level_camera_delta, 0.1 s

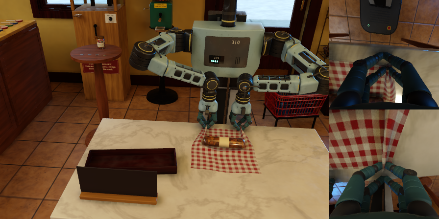R 192 740 1156, 0 100 5, -98 -1 19, 0, tips 19 -7 131, 19 8 131, -19 5 132, -19 -5 132. L 335 740 1138, 0 100 5, 100 0 -3, 0, tips 19 3 132, 19 -7 133, -19 -2 129, -19 14 129. Base. Camera 1606, 0 50 87, 100 0 0

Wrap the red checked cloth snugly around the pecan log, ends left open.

R500502500501500500500t500524486i500466476m500466475r500533475 L502502500500500499500t500475484i500537474m500526481r500471484 B500500500
